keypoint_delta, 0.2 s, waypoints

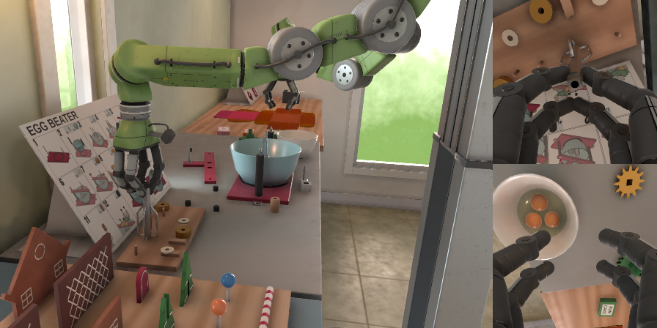R 132 262 1524, 0 100 0, -94 0 33, 46, tips 19 -31 146, 18 31 146, -18 31 147, -18 -31 147. L -213 325 825, 0 100 0, -48 0 -88, 7, tips 18 11 146, 18 -12 146, -18 -5 145, -18 4 145. Base. Camera 1269, 1 31 95, 100 -3 0

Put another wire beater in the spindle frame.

Rt500500500i500500500m500500500r500500500 L501480502504500505498500493t500473483i500539474m500536474r500465473
